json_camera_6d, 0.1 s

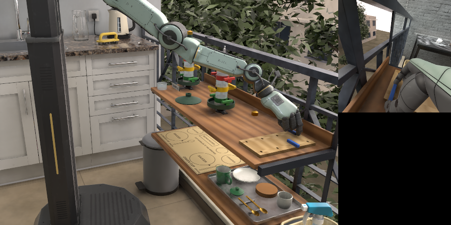R 473 62 1360, 38 79 49, 41 33 -85, 31, tips 20 21 148, 19 90 150, 8 52 82, -14 48 73. Base. Camera 570, 1 -93 -36
{"arm": {"position": [0.473, 0.062, 1.360], "rotation": [0.830, -0.522, 0.197, 0.409, 0.329, -0.851], "gripper": 0.031, "thumb": [0.020, 0.021, 0.148], "index": [0.019, 0.090, 0.150], "middle": [0.008, 0.052, 0.082], "ring": [-0.014, 0.048, 0.073]}, "base": [0.000, 0.000, 0.000]}

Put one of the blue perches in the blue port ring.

{"arm": {"position": [0.473, 0.061, 1.359], "rotation": [0.830, -0.522, 0.196, 0.409, 0.331, -0.851], "gripper": 0.016, "thumb": [0.021, 0.040, 0.145], "index": [0.022, 0.070, 0.146], "middle": [0.008, 0.052, 0.078], "ring": [-0.014, 0.049, 0.070]}, "base": [0.000, 0.000, 0.000]}
